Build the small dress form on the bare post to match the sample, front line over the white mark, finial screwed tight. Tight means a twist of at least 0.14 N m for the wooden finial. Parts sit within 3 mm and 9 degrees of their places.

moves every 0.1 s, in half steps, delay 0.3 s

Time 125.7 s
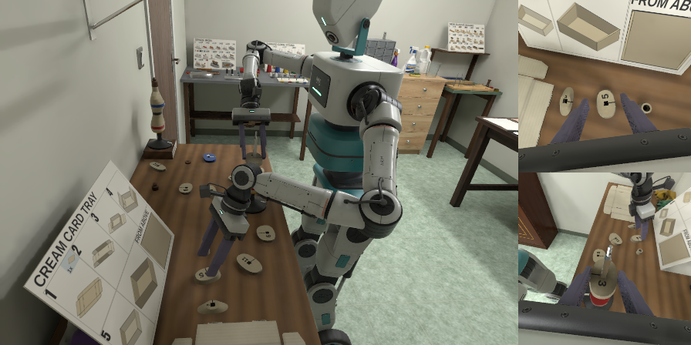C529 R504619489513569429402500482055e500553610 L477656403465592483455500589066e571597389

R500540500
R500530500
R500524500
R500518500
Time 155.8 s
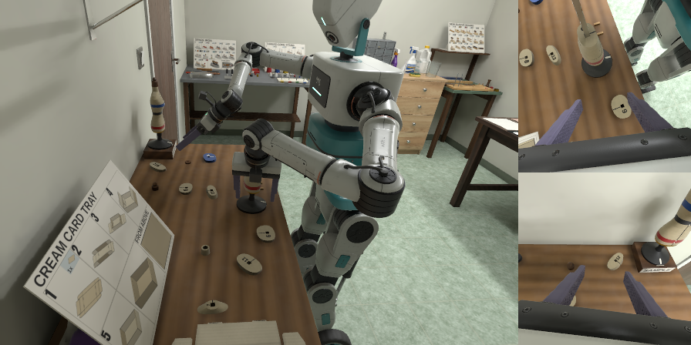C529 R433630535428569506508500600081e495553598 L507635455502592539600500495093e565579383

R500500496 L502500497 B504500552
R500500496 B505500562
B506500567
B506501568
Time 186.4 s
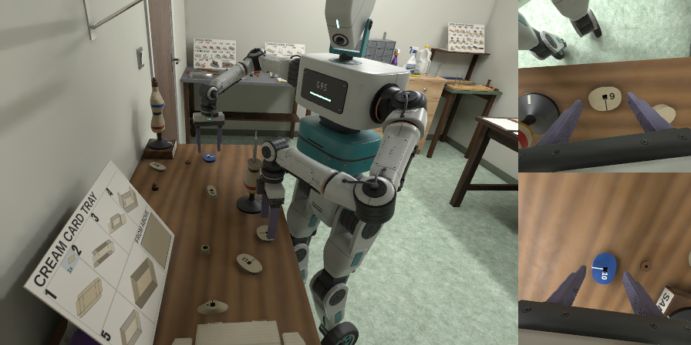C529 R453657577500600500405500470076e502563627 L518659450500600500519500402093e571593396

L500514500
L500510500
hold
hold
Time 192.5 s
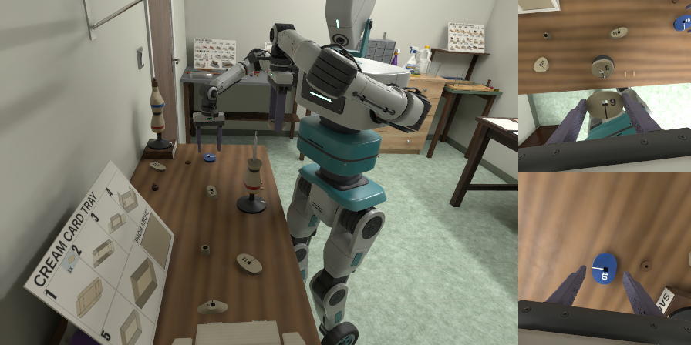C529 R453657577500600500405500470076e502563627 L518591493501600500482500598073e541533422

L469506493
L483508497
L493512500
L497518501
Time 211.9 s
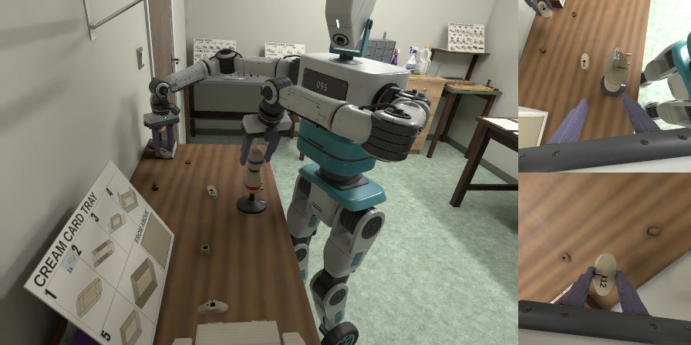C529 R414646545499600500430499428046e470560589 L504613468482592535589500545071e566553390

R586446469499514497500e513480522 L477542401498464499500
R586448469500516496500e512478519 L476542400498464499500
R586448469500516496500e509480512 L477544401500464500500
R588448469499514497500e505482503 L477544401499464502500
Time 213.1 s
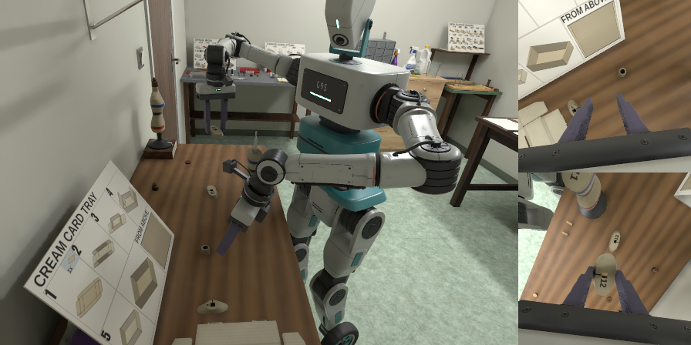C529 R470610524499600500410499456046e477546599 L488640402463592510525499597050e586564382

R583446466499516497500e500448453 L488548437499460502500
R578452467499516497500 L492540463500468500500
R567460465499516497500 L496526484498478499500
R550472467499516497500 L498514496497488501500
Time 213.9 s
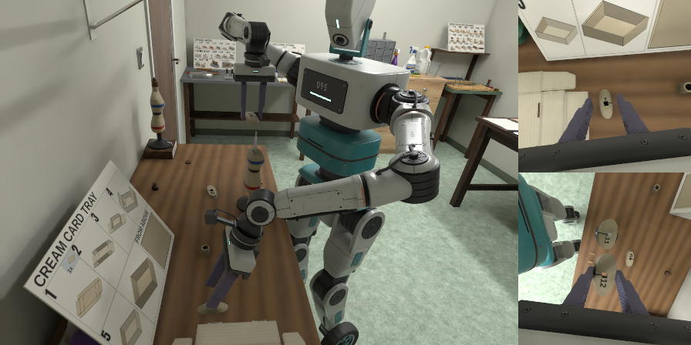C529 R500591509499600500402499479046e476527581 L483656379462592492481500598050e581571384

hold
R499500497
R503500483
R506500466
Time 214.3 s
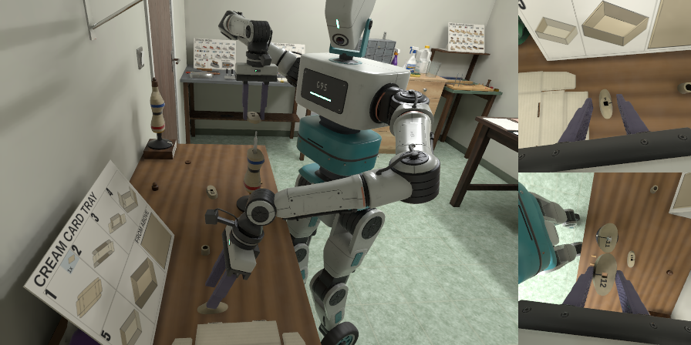C529 R502591508500600500402500482046e476525578 L483656379462592492481500598050e581571384

R508502451
R511504442e502484441
R511506446
R509508457
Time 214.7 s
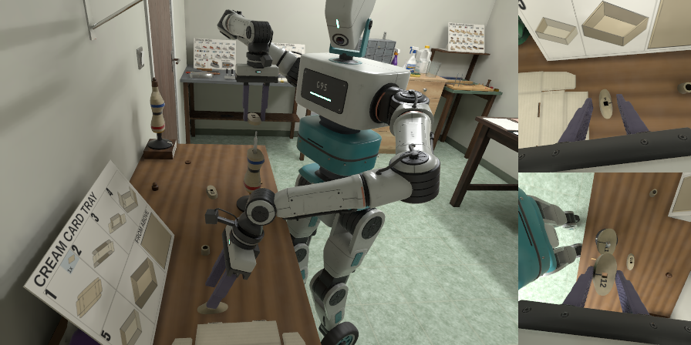C529 R502591503500600500402500482046e476525574 L483656379462592492481500598050e581571384

R506508471
R503510483498502499500
R500512493
R499518497
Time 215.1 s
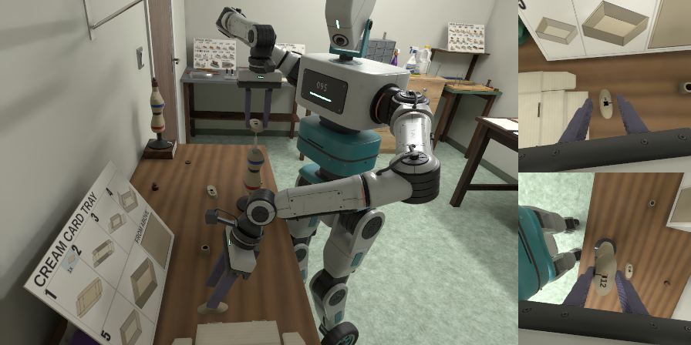C529 R504592492500600501402500482046e476522562 L484656379462592492481500598050e581571384

R500524500
R502528501
R500524500
R500518500
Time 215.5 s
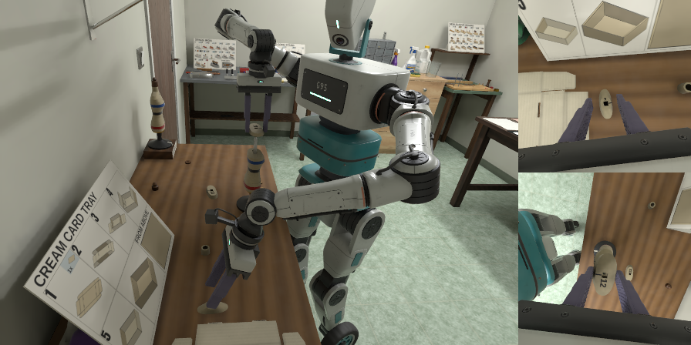C529 R504596491501600500401501483046e475523560 L483656379462592492481500598050e581571384

R500514500
R499510502
R500506500
hold
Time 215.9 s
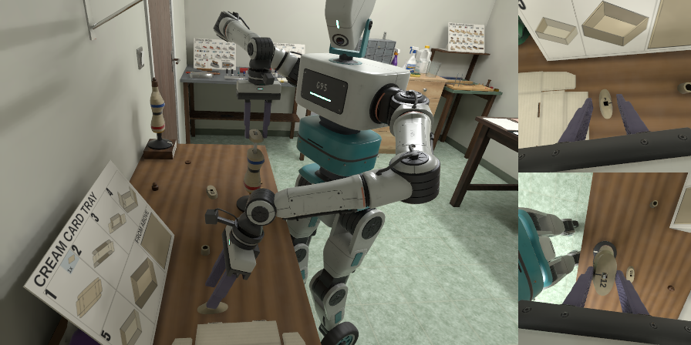C529 R504600491501600500401500483046e474525559 L483656379462592492481500598050e581571384

hold
R496504502500500500500
R495504504
R500504500
R505504496
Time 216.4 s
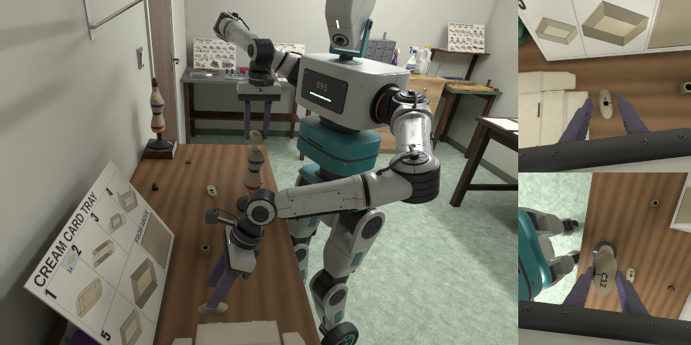C529 R504601491500600500401500483046e474526559 L484656379462592492481500598050e581571384

R501504494
R498504496
R499506502
R503506506
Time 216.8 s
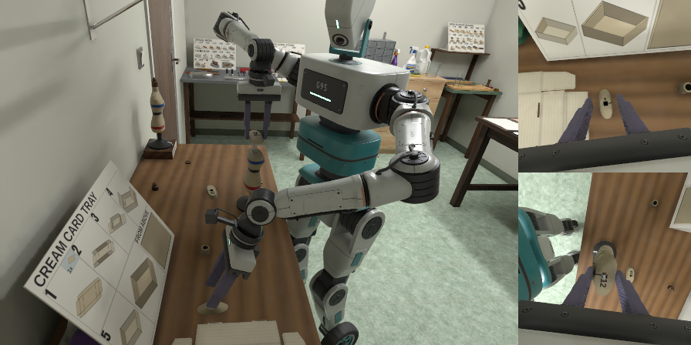C529 R504601491500600500401500483046e474526559 L483656379462592492481500598050e581571384

R502502504
R499498497
hold
R498500499
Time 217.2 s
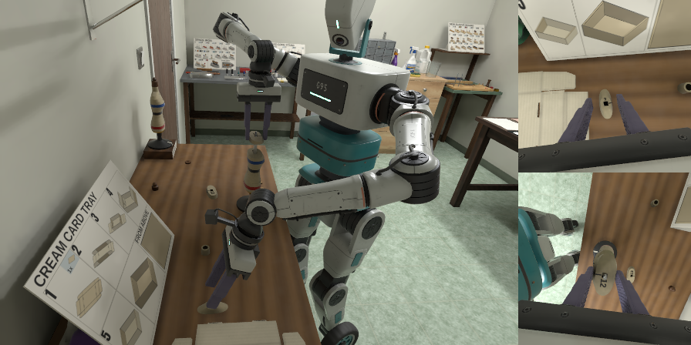C529 R505602491500600500401500483046e474526559 L483656379462592492481500598050e581571384

hold
hold
R500522500
R500542500e495510492
R500544500
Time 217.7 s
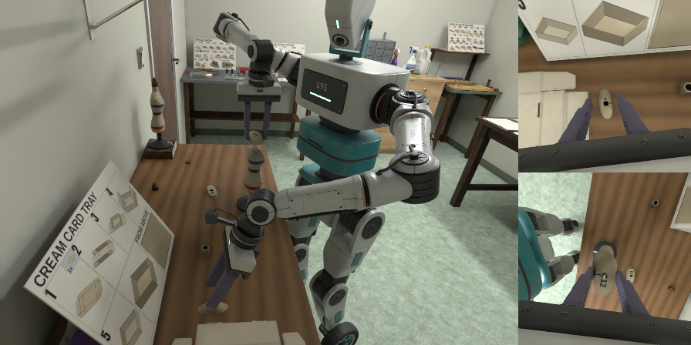C529 R504601491500600500402500483046e474526559 L483656379462592492481500598050e581571384

R500534500
R500526500
R500520500
R500514500
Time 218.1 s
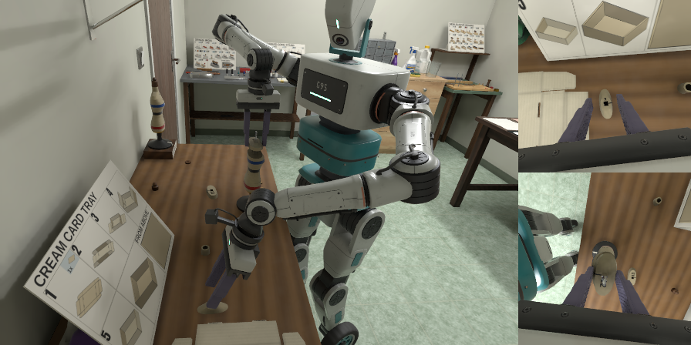C529 R504607491500600500401500483046e473528558 L483656379462592492481500598050e581571384

R500510500
R500506500
R500504500500500500519
hold
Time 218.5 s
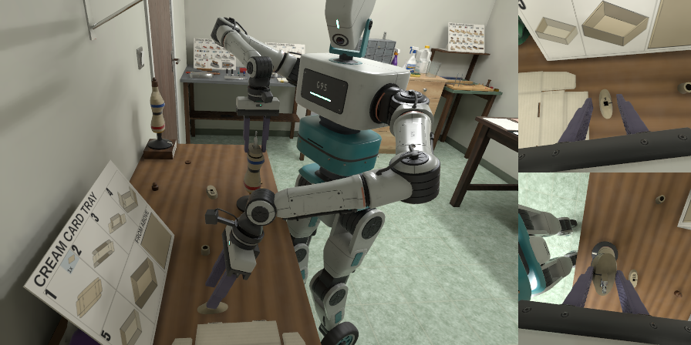C529 R504613491500600500401500483046e472530557 L483656379462592492481500598050e581571384

hold
hold
hold
hold
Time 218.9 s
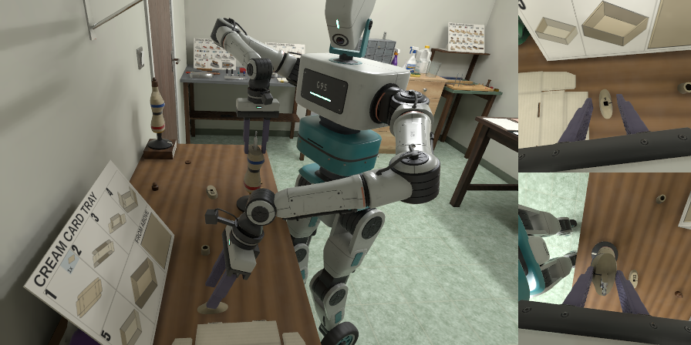C529 R504614491500600500401500483046e472531557 L483656379462592492481500598050e581571384

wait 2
R499472506
R497444512500504500500
R492436518500522500500
R483442525500544500500
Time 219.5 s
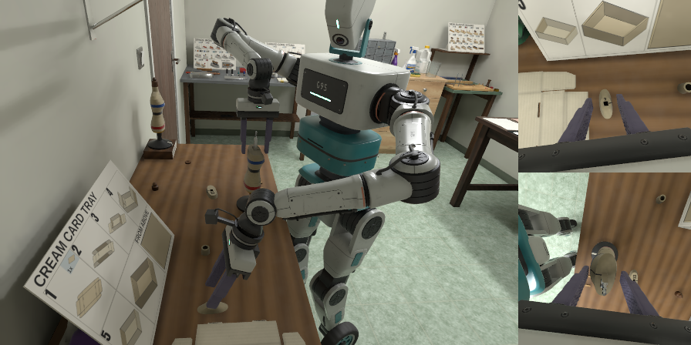C529 R504613491500600500401500483065e472531557 L483656379462592492481500598050e581571384

R471450537500554500500e515476558
R463460548498554499500e515484574
R452468558497554501500
R445474565499556502493
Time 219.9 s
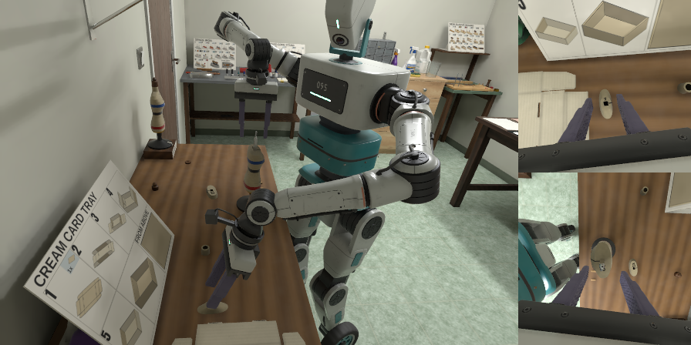C529 R502600496500600499400500505065e474526564 L483656379462592492481500598050e581571384

R439482568499556502500
R436490569498554503500
R438502566498554503500
R442512559498554503500
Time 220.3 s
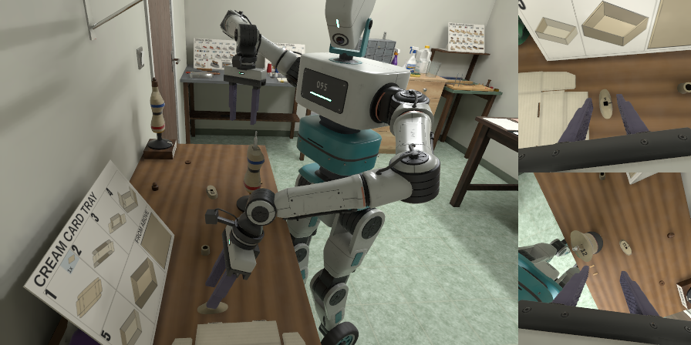C529 R493594507499600497409501541065e477525582 L483656379462592492481500598050e581571384

R446528547501556503500e515526546
R453542537501556503500e510522529
R458556524501554503500
R466572515501554503500
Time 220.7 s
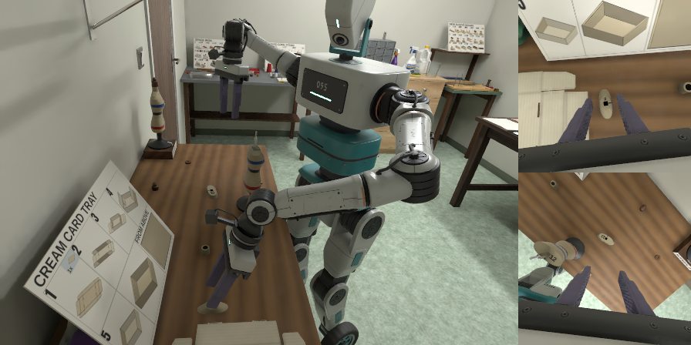C529 R480594521497600495433501574058e481533599 L483656379462592492481500598050e581571384

R473584503502556501500
R478590494502556501500
R482588487500554500500e479510469
R488582481500554500500
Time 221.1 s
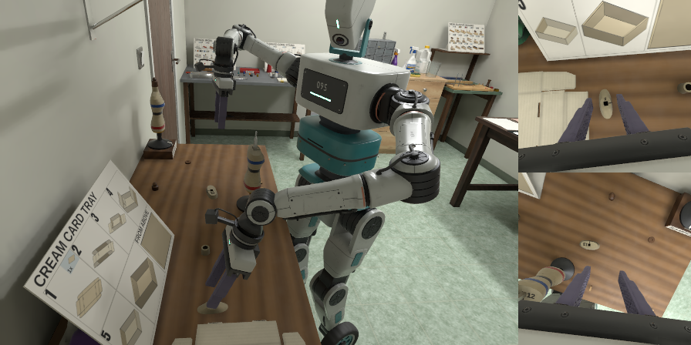C529 R470608528494600498475501597058e482538604 L483656379462592492481500598050e581571384

R491576476498556499500
R493570468498556499500
R496564463498554499500e472532453
R499558458498554496500e475534452
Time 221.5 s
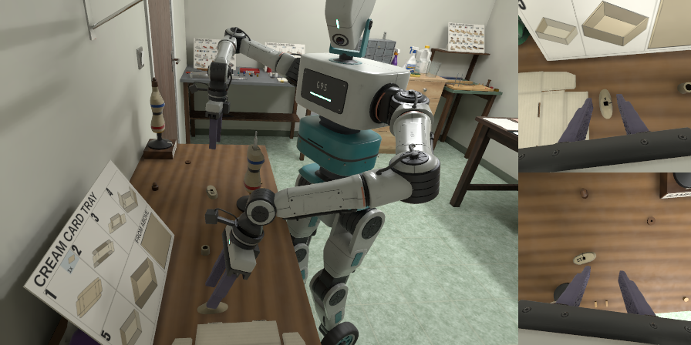C529 R466627524495600501517499599058e477541597 L483656379462592492481500598050e581571384

R502556457498556496500e478524450
R504552458497556498500e482520448
R503550464497554498500
R501548470497554498500
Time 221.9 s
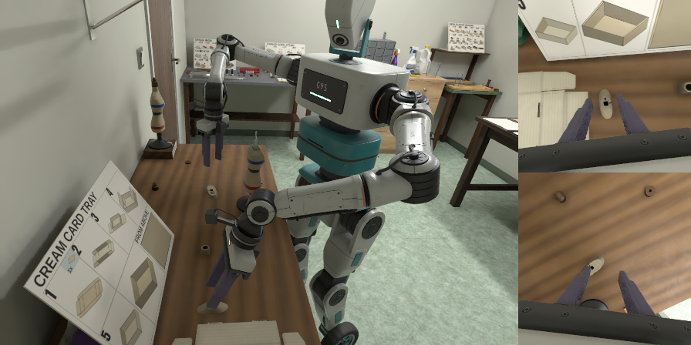C529 R465641516498600502556499583058e471547586 L483656379462592492481500598050e581571384

R502542478497550501500
R502534485497544501500
R500524493498534499500
R499516497500522500500
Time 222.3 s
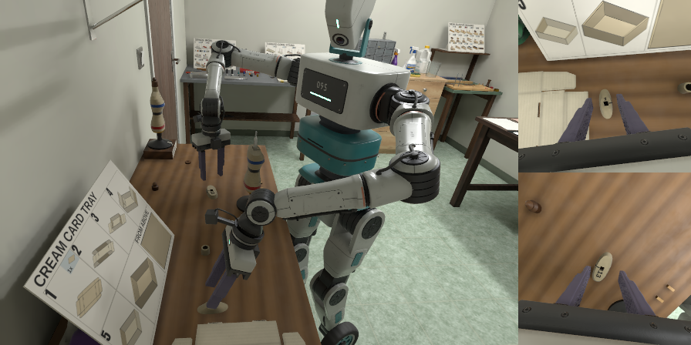C529 R466651509500600501582499558058e467551577 L483656379462592492481500598050e581571384

R501510498500512500500
hold
hold
hold
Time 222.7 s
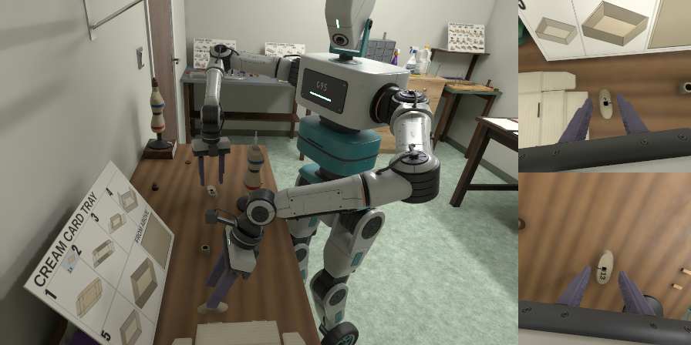C529 R466657507500600500594500533058e467555574 L483656379462592492481500598050e581571384

R500510500
R500522500
R500530500
R500532500
R500526500
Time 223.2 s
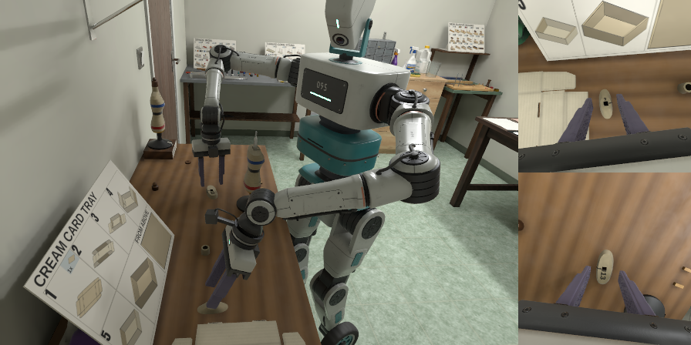C529 R466658507500600500595500532058e466555573 L483656379462592492481500598050e581571384

R500520500
R500514500e499516502
R500508500e503518506
hold
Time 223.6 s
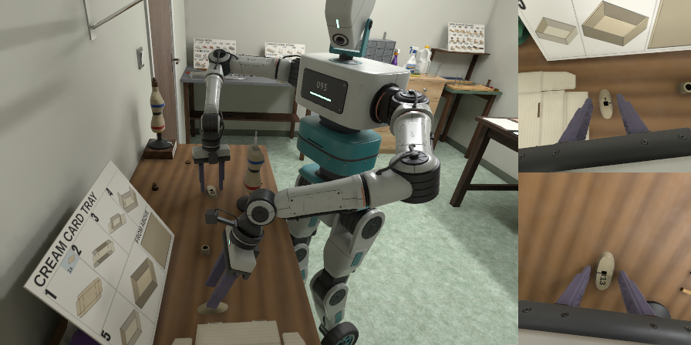C529 R466664507501600500595499532058e466559572 L483656379462592492481500598050e581571384

hold
hold
R500502500499500502460
R500502500499500502460
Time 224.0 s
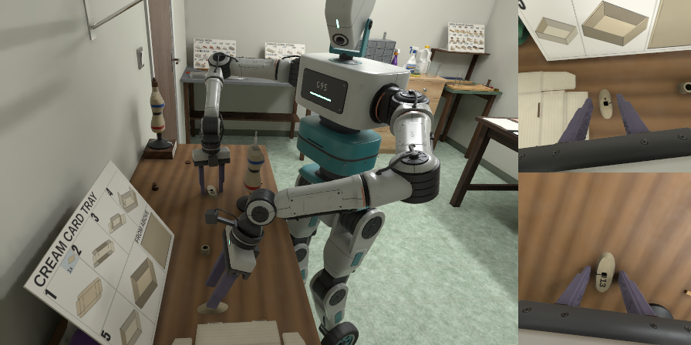C529 R466666507500600500595500533058e466562572 L483656379462592492481500598050e581571384

R500500500500500500460
hold
R500500500500500500460
R500500500500500500490
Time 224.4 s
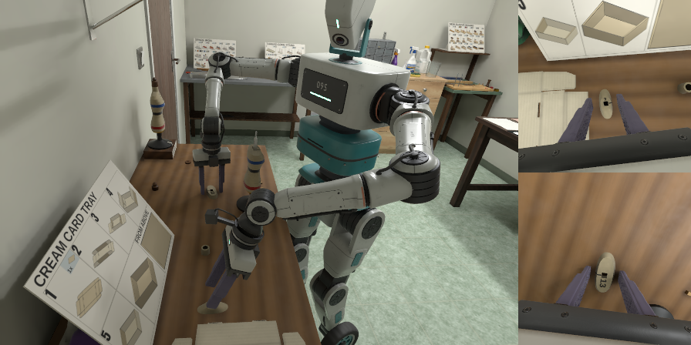C529 R466667507500600500595501533053e466562572 L483656379462592492481500598050e581571384

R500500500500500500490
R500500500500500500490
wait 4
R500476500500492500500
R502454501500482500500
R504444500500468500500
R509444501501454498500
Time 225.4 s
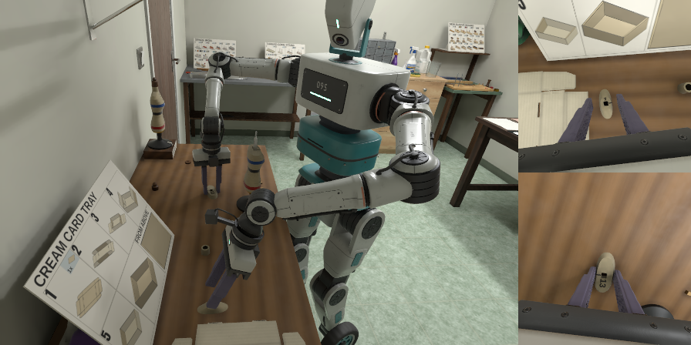C529 R466667507500600500595500533037e466562572 L483656379462592492481500598050e581571384

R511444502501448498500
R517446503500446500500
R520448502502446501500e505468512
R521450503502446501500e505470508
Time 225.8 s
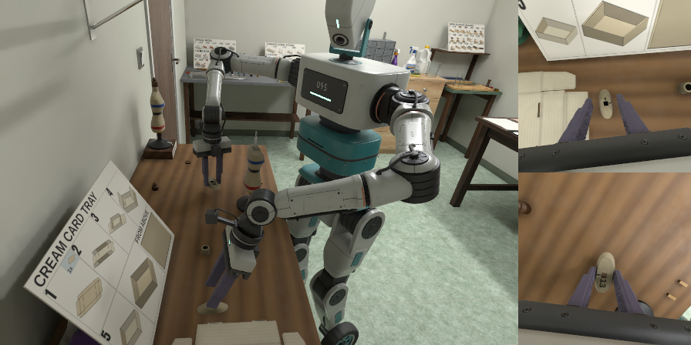C529 R467657507500600499587501549038e467556576 L483656379462592492481500598050e581571384

R524450503500446500500e506476510
R526452504501446498500e505478515
R527452505501446498500e506480510
R527452505500446500500e507480509
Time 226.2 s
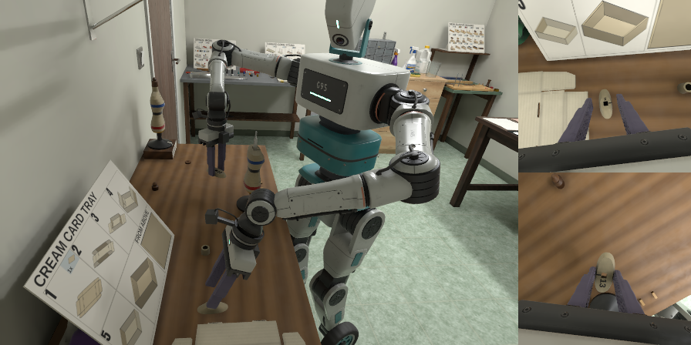C529 R471644508499600500556501583037e468550578 L483656379462592492481500598050e581571384

R527452505500446500500e507478509
R527450505501446498500
R528450503501448498500
R528452503500448500500
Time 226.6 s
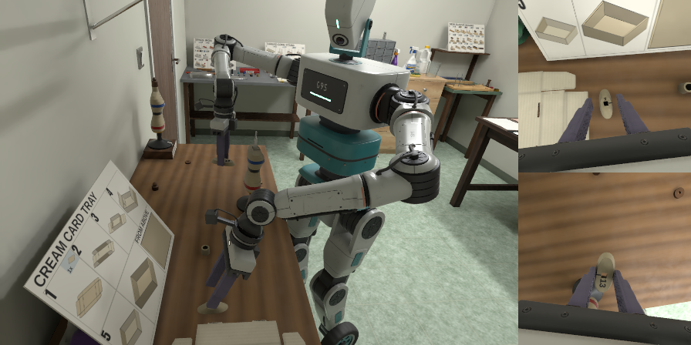C529 R477633508500600500517501598037e469546581 L483656379462592492481500598050e581571384

R527450505500446500500
R527450505501446498500
R526452504501446498500
R526452504500446500500
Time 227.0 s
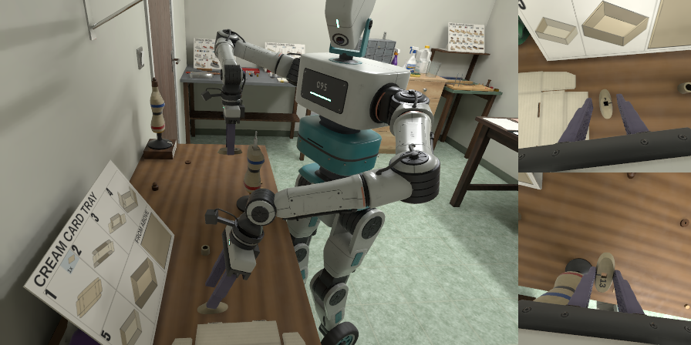C529 R483622509500600499477500597037e471542582 L483656379462592492481500598050e581571384

R527450505500446500500e509476501
R527452505501446498500
R527452502501446498500
R527452502500446500500
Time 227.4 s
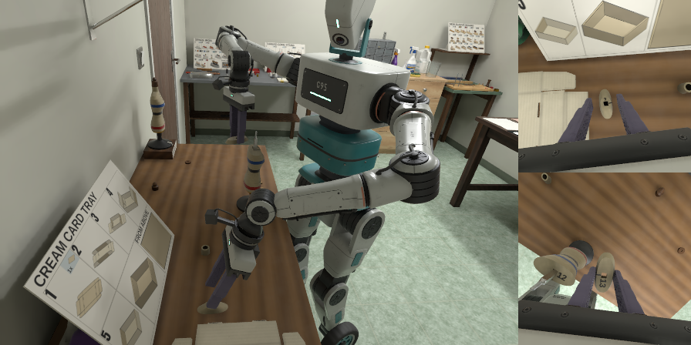C529 R489611510500600499439500580037e472538583 L483656379462592492481500598050e581571384

R527456502500446500500
R523460500501446498500
R518466497501448498500
R517472494500448500500e501488487
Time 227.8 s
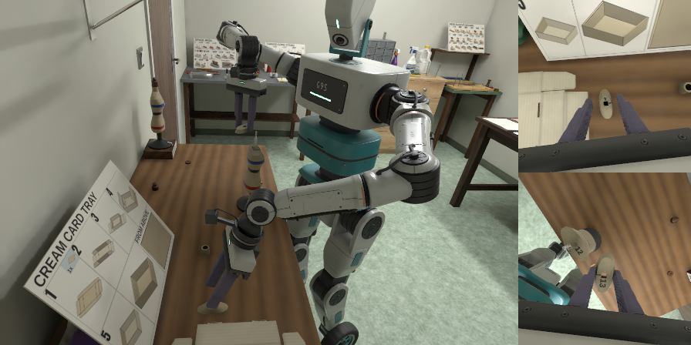C529 R495600511500600500412500548037e473534583 L483656379462592492481500598050e581571384

R515480490500452500500e500488484
R511486490500458500500
R506494490501468498500
R502498492501478498500
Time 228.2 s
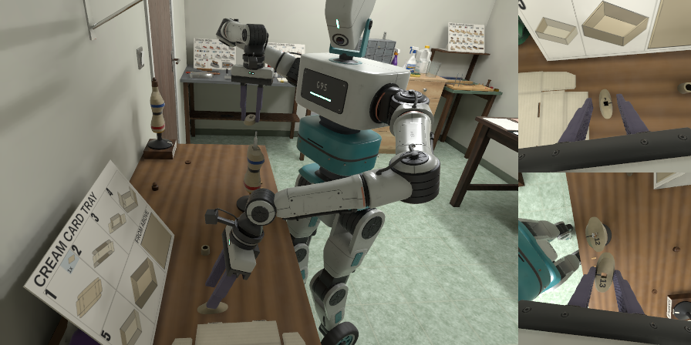C529 R499593510500600500400500510037e474532580 L483656379462592492481500598050e581571384

R500498496500488500500
hold
hold
R503500483
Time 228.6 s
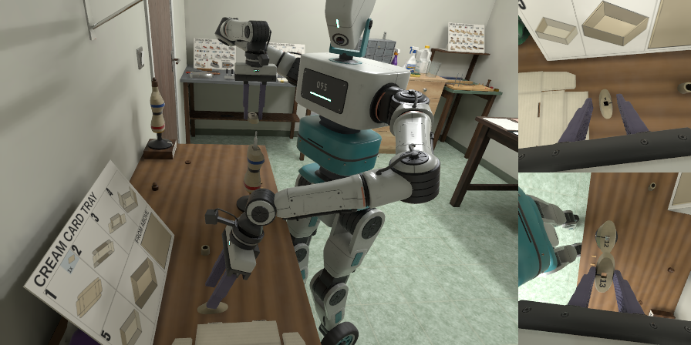C529 R501591508500600500401500486037e473531577 L483656379462592492481500598050e581571384

R507500465
R511502451
R513506443
R511508446
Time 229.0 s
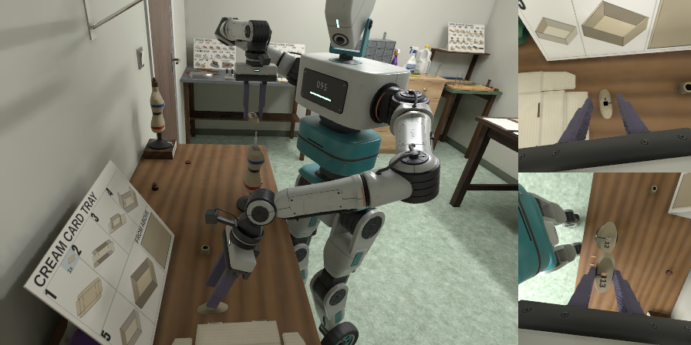C529 R501590507500600500402500482037e473531575 L483656379462592492481500598050e581571384

R509508454
R507508469
R503510483e503496488
R500512496
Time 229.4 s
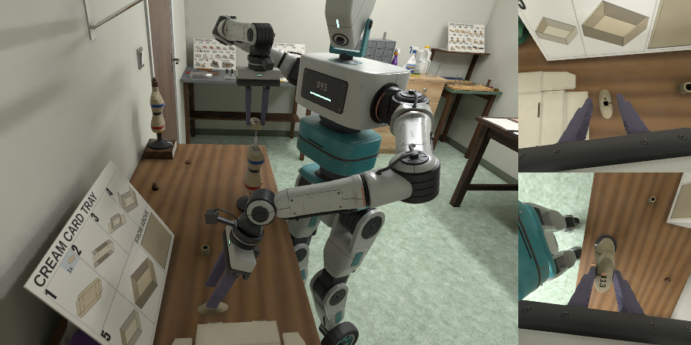C529 R504591495500600501402500483037e472529563 L483656379462592492481500598050e581571384

R500516500
R500524500
R500528500
R500524500
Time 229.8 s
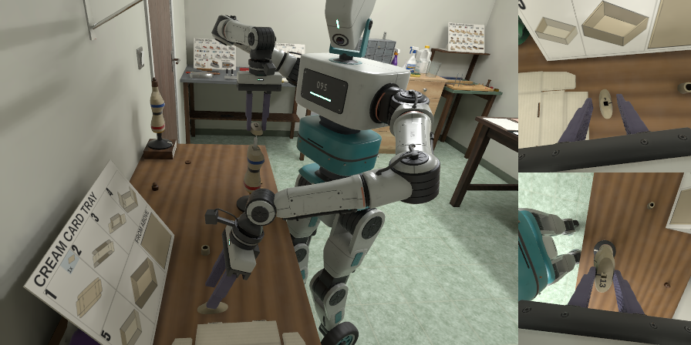C529 R504594491500600500402500483037e472529558 L483656379462592492481500598050e581571384

R500518500
R500514500
R500512500
hold
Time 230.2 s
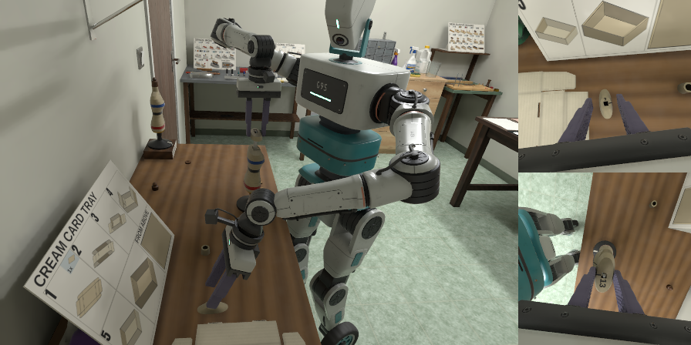C529 R504599491500600500402500483037e471531558 L483656379462592492481500598050e581571384

hold
hold
R500518500 L500512500
R500534500 L498522499
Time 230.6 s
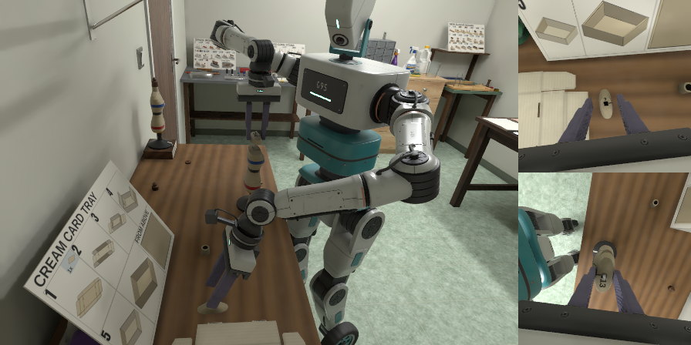C529 R504602491500600500402500483037e471532558 L483656379462592492481500598050e581571384

R500536500 L498530499
R500528500 L498532499
R500520500 L501528498
R500514500 L500520500
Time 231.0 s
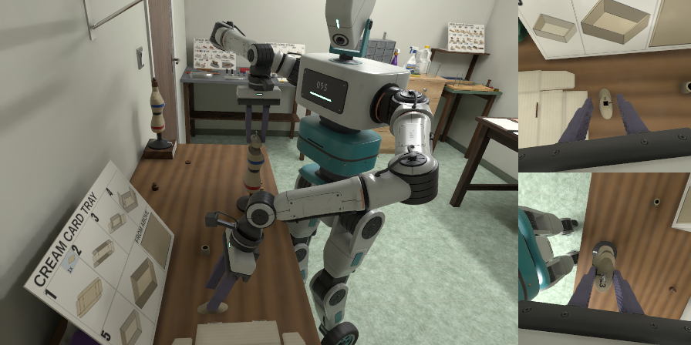C529 R504605491500600500402500483037e470534557 L483658379462592492481500598050e580572385

R500508500 L500514500
R500504500 L502510501
R500502500
hold
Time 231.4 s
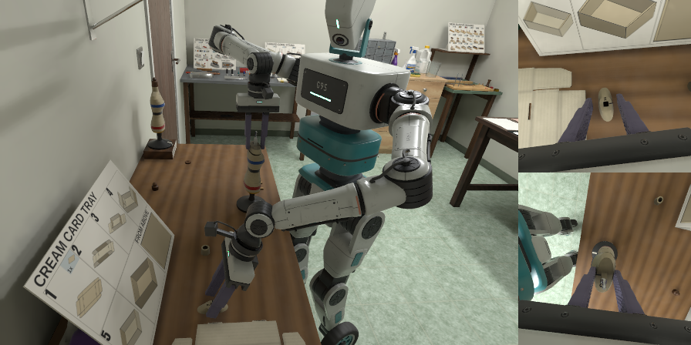C529 R504610491500600500402500483037e469536557 L483664379462592492481500598050e579575386

hold
R500500500500500500519 L498500499500498500460
L498500499500498500460
L500500500500500500460
hold
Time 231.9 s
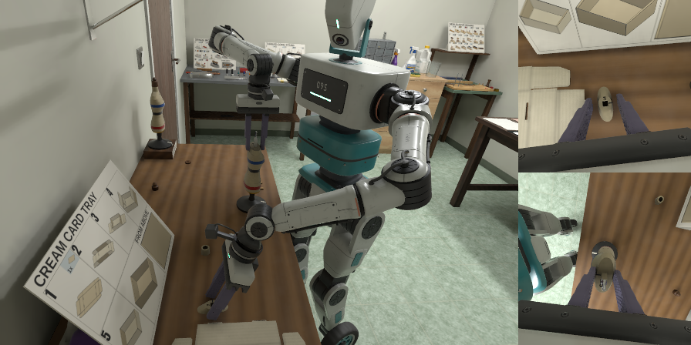C529 R504611491500600500402500483037e469537557 L483666379462592492481500598050e579576386

hold
L500500500500500500466
hold
hold
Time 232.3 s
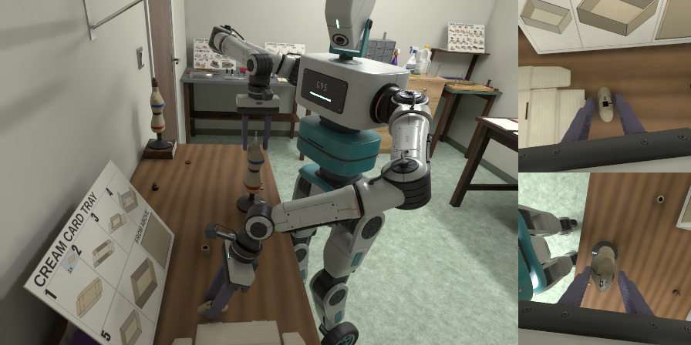C529 R504611491500600500402500483056e469537557 L483666379462592492480500598034e579576386

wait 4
R499474506 L501472503500506500500
R495446516 L501442510500516500500
R483436532500508500500 L506420529500528500500
R468446546500514500500e508482565 L511414553501540498500e523460488
